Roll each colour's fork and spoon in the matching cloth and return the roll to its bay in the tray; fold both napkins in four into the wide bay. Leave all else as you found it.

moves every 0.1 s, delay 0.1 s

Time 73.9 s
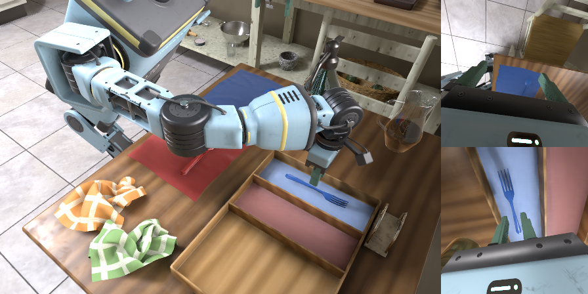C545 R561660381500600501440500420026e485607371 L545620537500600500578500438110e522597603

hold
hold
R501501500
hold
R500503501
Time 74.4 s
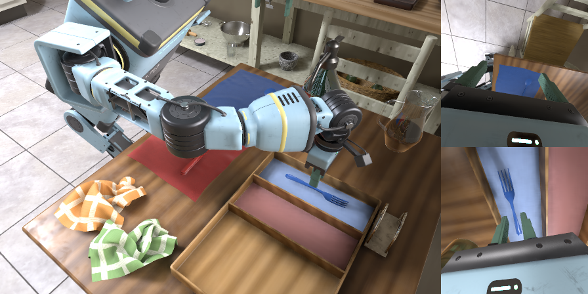C545 R561661381500600500441500420026e485608371 L545620537500600500579500438110e522597603

R500505501
R500507501
R500508501
R500509501
R500510501
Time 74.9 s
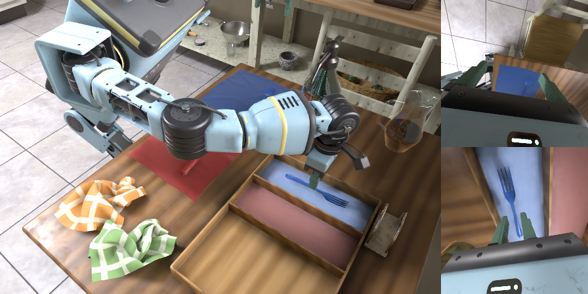C545 R561665382500600500441500420026e485610371 L545620537500600500579500438110e522597603

R500510500
R500509500
R500507500
R500506500
R500504500
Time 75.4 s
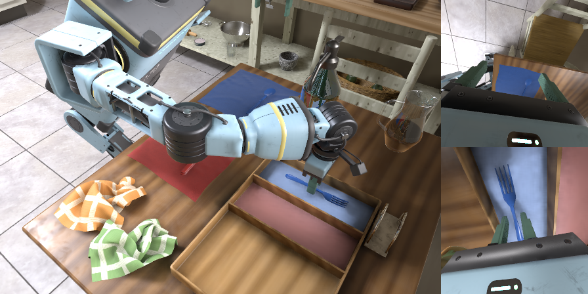C545 R561670382500600500441500420026e485612371 L545620537500600500579500438110e522597603

R500502500
hold
hold
R500500500500501500496
hold
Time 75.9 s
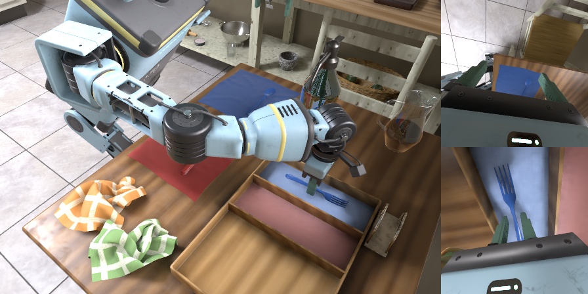C545 R561670382500600500440500420026e485613371 L545620537500600500579500438110e522597603

R500500500500500500496
hold
R500500500500500500496
hold
R500500500500500500496
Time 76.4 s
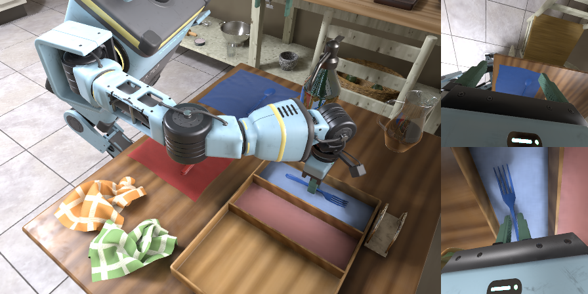C545 R561670382500600500440500420014e485613371 L545620537500600500579500438110e522597603

hold
R500500500500500500497
R500500500500500500497
R500500500500500500497
R500500500500500500506
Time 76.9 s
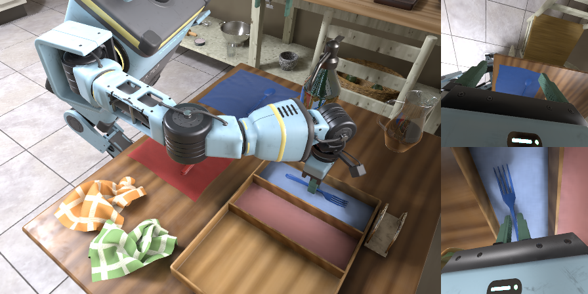C545 R561670382500600500440500420013e485613371 L545620537500600500579500438110e522597603

hold
hold
hold
hold
R500497500
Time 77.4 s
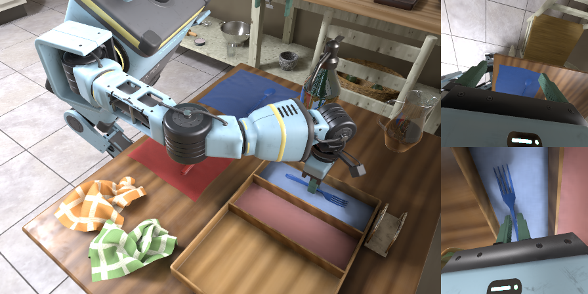C545 R561670382500600500440500420013e485613371 L545620537500600500579500438110e522597603

R500492499
R500485499e500489499
R499480500
R497474500
R493472500
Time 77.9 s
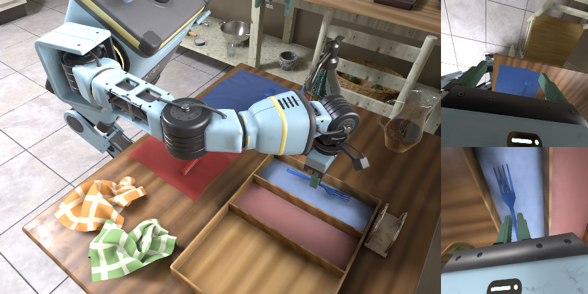C545 R561663382500600500440500420013e485609371 L545620537500600500579500438110e522597603

R483478500500498500500
R472487501500495500500
R466494504500493501500e475496476
R464498508500492501500e475497478
R465500514500489501500e476499481
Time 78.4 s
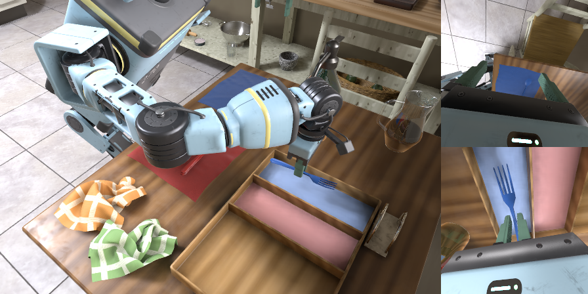C545 R548654383500600500447500415013e475605362 L545620536500600500579500438110e522597603

R466501518501486501500e478500484
R467500521501485500500
R467500522501485500500
R467500522500485501500
R468501522500485501500
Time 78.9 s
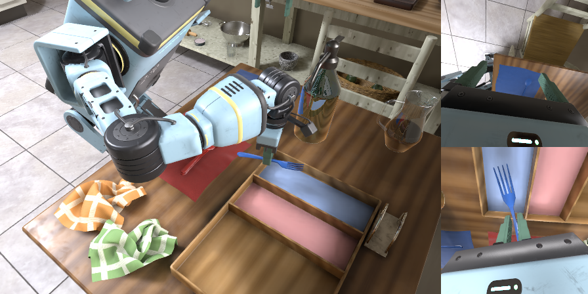C545 R529654393501600500471500404013e464605353 L545620537500600500579500438110e522597603

R469501522501485501500
R470500522501486501500e491498495
R477500526500485500500
R485500530500484500500
R492500534500484501500
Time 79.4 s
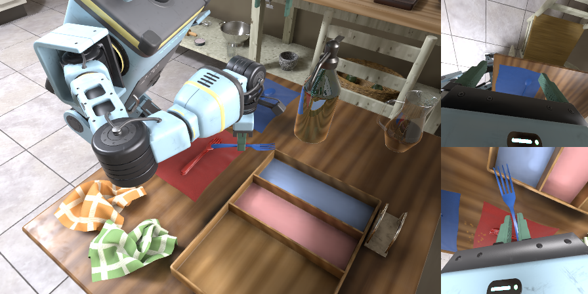C545 R513654406500600500500500400013e459605350 L545620537500600500579500438110e522597603

R496500536500484501500
R498500536500484500500
R498500536501484500500e523496517
R498500536501484500500
R499500536500484500500
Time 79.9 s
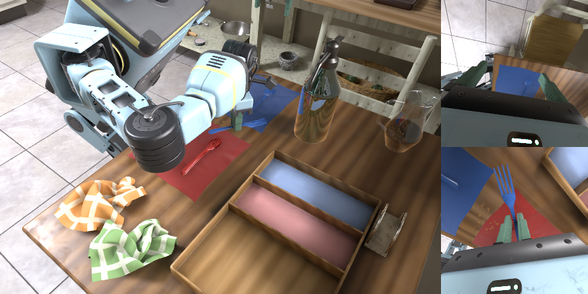C545 R511654426500600500530500405013e471604358 L545620537500600500579500438110e522597603

R503500536500485500500
R509501535500487500500
R515502534500488500500
R519503533500489500500
R521503533501489500500
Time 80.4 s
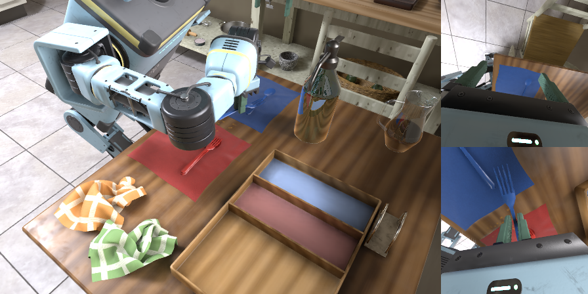C545 R515655446499600499554500416013e486604373 L545620537500600500579500438110e522596603

R521503533501489499500e520500532
R520502533500489499500e518496533
R520502533500489500500
R521502533500489500500
R520504532500490499500
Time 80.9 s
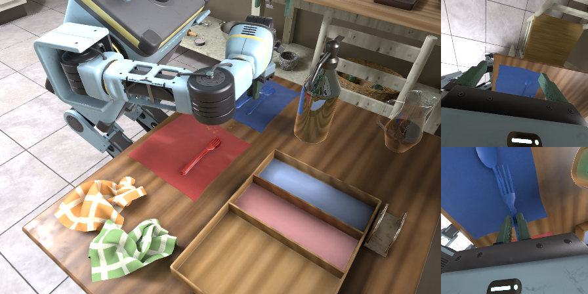C545 R527656464499600500571501429013e497604391 L545620537500600500579500438110e522596603

R517507528500491499500
R514512521500492500500
R508516512
R503518505501499499500
R501515501
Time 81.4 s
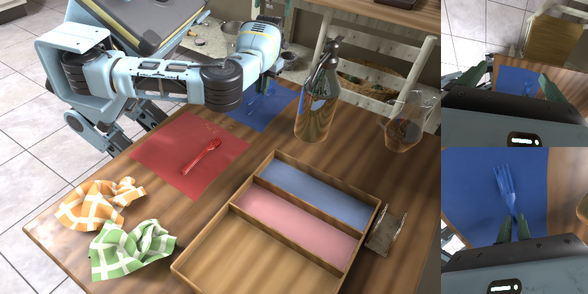C545 R534663476499600499579500439013e501608406 L545620537500600500578500438110e522596603

R500510500
hold
hold
hold
R500500500
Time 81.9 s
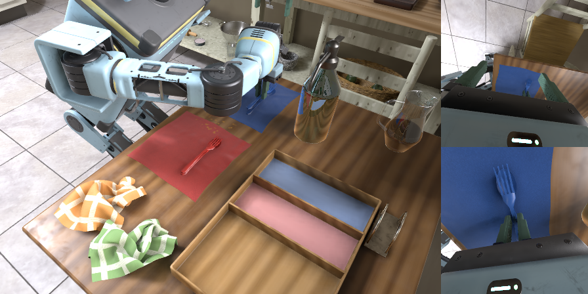C545 R534666476500600500579500439013e501610406 L545620537500600500579500438110e522596603

R500501500
R500502500
R500502500
R500503500
R500504500
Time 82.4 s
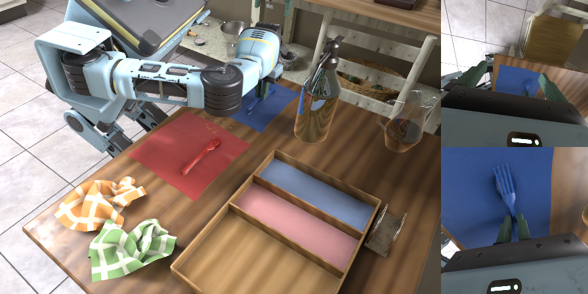C545 R534667476500600500579500439013e501611406 L545620537500600500579500438110e522596603

R500505500
R500505500
R500505500e501499502
R500505500
R500504500
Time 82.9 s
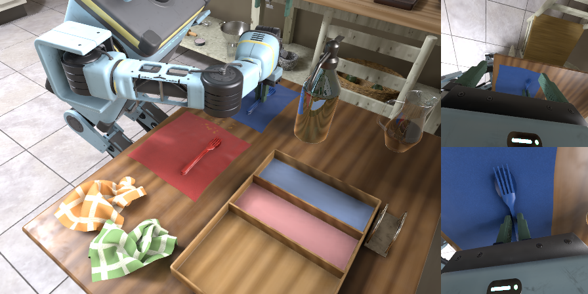C545 R534670476500600500579500439013e501612406 L545620537500600500579500438110e522597603

R500500500
hold
hold
hold
hold
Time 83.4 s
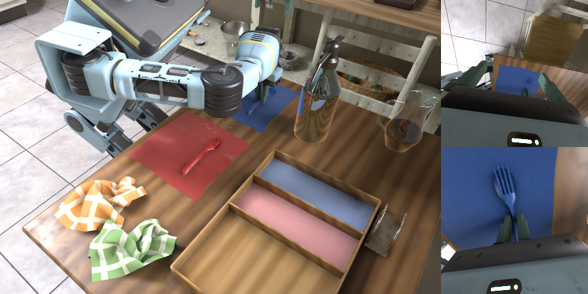C545 R534670476500600500579500439013e501612406 L545620537500600500579500438110e522597603

hold
R500500500500500500513
hold
hold
R500499500
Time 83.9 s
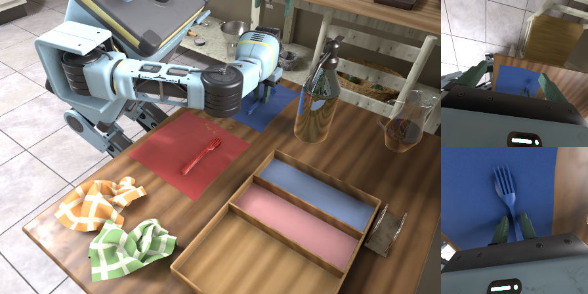C545 R534670476500600500579500439026e501612406 L545620537500600500579500438110e522597603

hold
hold
hold
hold
R500498500
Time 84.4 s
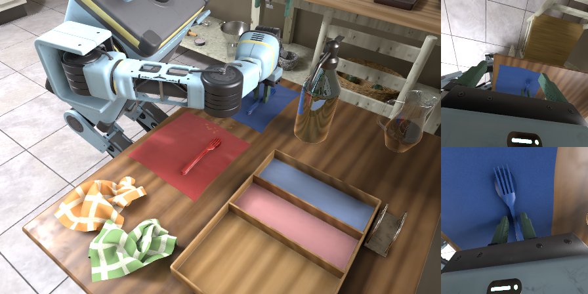C545 R534670476500600500579500439026e501612406 L545620537500600500579500438110e522597603

R500495500
R500489499
R499485499
R498482496
R495482491
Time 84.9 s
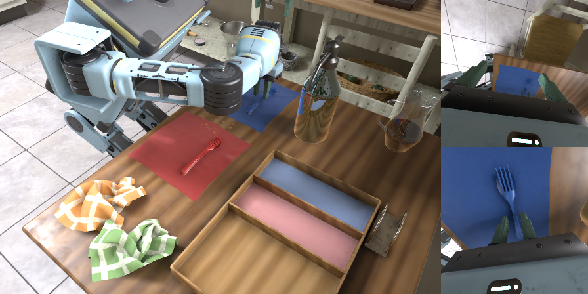C545 R534664476500600500579500439026e501609406 L545620537500600500579500438110e522597603

R491485483
R489488477
R488490474
R487491474e490492474
R487491476
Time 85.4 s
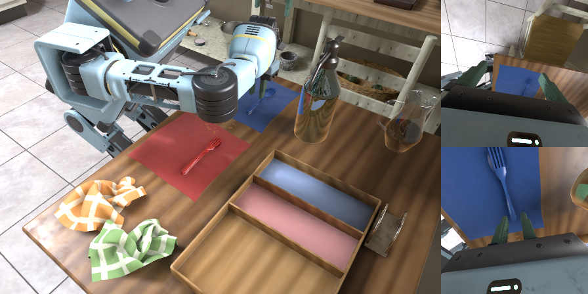C545 R528657464500600500579500439026e498606395 L545620537500600500579500438110e522597603

R488491478
R490492481
R492494485
R495497490
R498498494
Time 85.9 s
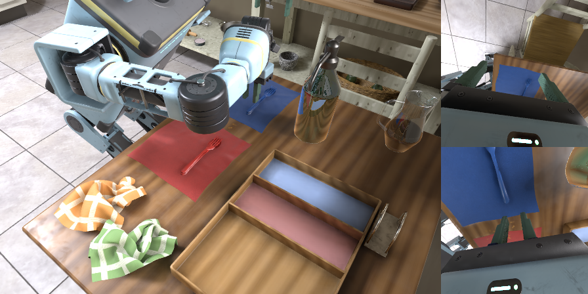C545 R523653454500600500579500439026e493603383 L545620537500600500579500438110e522597603

R499499497
hold
hold
hold
B497499497
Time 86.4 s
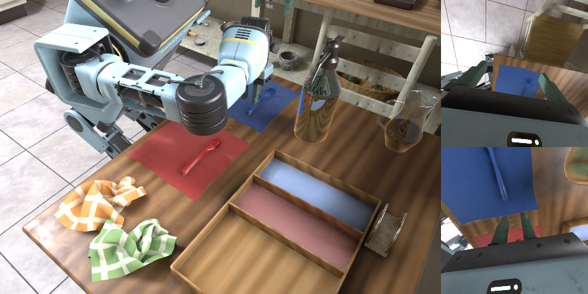C545 R522652453500600500579500439026e492603382 L545620537500600500579500438110e522597603

B487496489
B472492477
B459488466
B450486459
R499499500500500500500 B445485455
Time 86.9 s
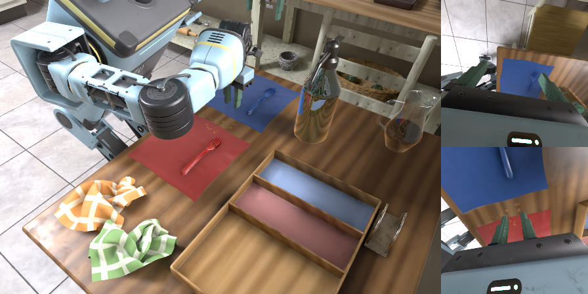C545 R505652447500600500574500433026e474603379 L535620529500600500573500432110e518597598

B446485454
R500500501 B450486457
B458488464
B469491474
B483495485
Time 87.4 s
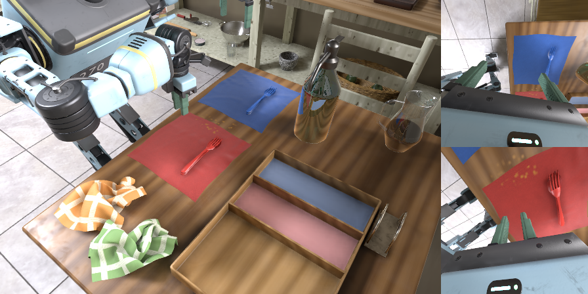C545 R469652440500600500563500422026e426603378 L511620516500600500562500421110e506597586

hold
hold
hold
hold
hold
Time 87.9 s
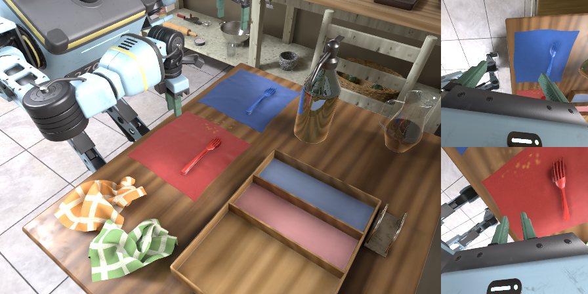C545 R466653439500600500562500421026e419603378 L510620514500600500560500420110e504597585

hold
hold
R501500498 L500501497
R501500495500499500500 L500502492500499500493
R502500490 L501505485
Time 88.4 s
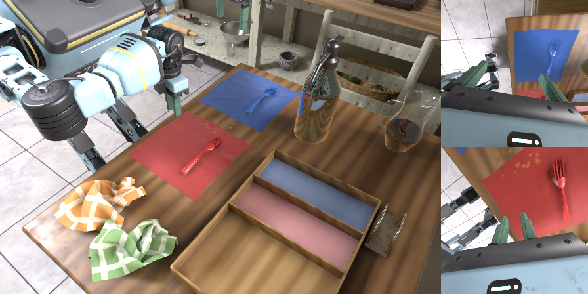C545 R466652439500600500562500421026e419603378 L509620514500600500561500420109e504597584

R504501486500498500500 L502508478500498500492
R505501481500498500500 L502510470500497500500
R506501477500497500500 L502512465500497500492
R506500474500497500500 L502513461500497500500
R506500474500497500500 L503513459500497500491
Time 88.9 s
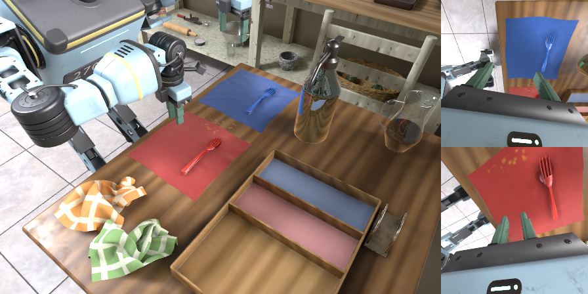C545 R469653429500600500565500424026e415604375 L510625498499600501564501423087e510594574

R507501474500497500500 L502513459499497499500e512495464
R507501474500497500500 L502514460499496499491e509493465
R507500474500497500500 L502514459499496500500
R507500473500497500500 L503513459500497500492
R507501474499496500500 L503513459500497500500
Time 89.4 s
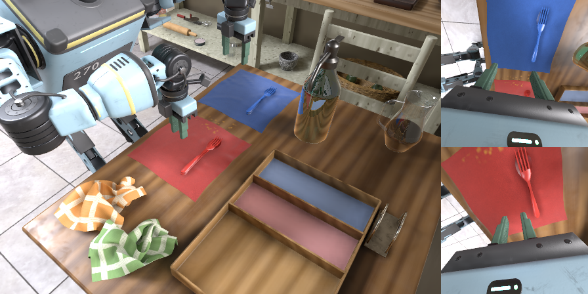C545 R473653414500600500569500428026e410605371 L512633475499600500569501428062e517592553

R506501474499496500500 L502514460499497500491
R506500474500497500500 L502514460499497499500
R507500474500497500500e494498496 L502513459500496499491
R507501474500497500500e495497497 L502513459500496500500
R507501474500497500500 L502514459499497500492
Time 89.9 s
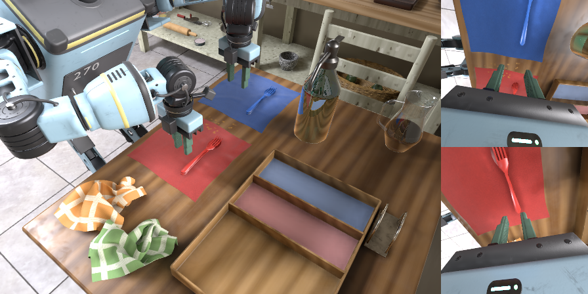C545 R477653400500600500574500433026e407605368 L513640453500600501574501433043e518594531

R506501474500497500500 L503514460499497500500
R506501474500497500497 L503514461500497500491
R507502475500497500500 L502515462500497499500
R507504477499497500500 L502517464499497499500
R506510482 L503522472499497500500
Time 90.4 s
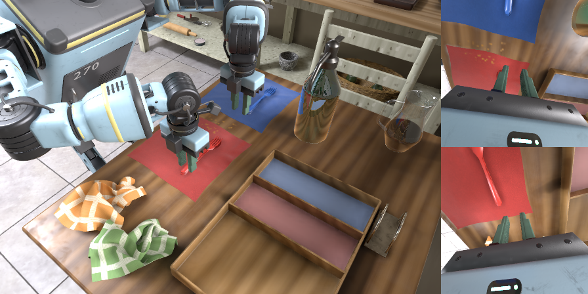C545 R481654386499600501578501437023e406606368 L514649431500600501578500437026e515597510

R505516488500499500500 L504527481
R504518493500499500500 L504527490
R503517496 L503524496500500499497
R502512498 L502517499500500499497
R501508499 L501510499e500502500
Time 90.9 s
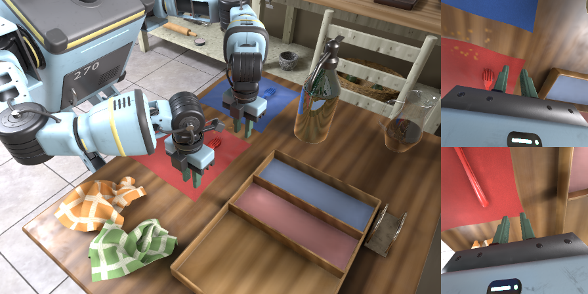C545 R483663380499600500579500439023e407610368 L516662423500600501579500439023e512604500

Re500498500 Le500499500
L500501500
hold
hold
hold
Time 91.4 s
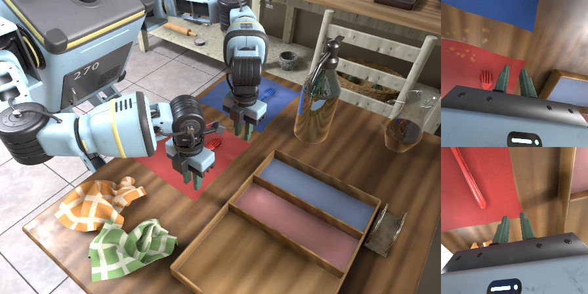C545 R483664380500600500579500439023e407610368 L516664423500600500579500439023e512605500

hold
R500501500 L500501500
R501503500 L501502499
R501505500 L501505498
R501507500 L501507498
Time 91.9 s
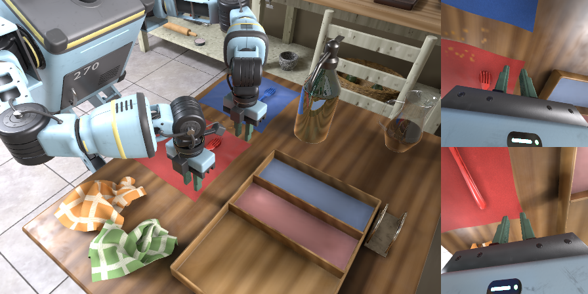C545 R483665380500600500579500439023e407610368 L517664423500600500579500439023e511605500

R500509499 L500509498
R500510499 L500511499
R500510500 L500510499
R500509500 L500508500
R500506500 L500506500
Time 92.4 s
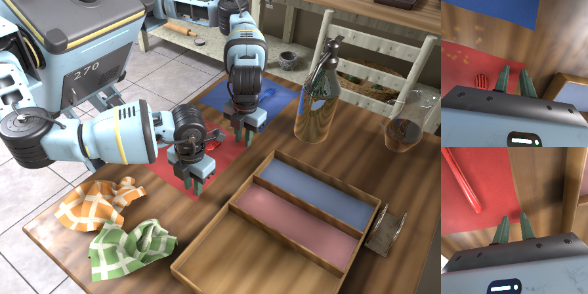C545 R484670380500600500579500439023e407613369 L517670422500600500579500439023e511608499

R500503500 L501504500
hold
hold
hold
R500501500 L500500500
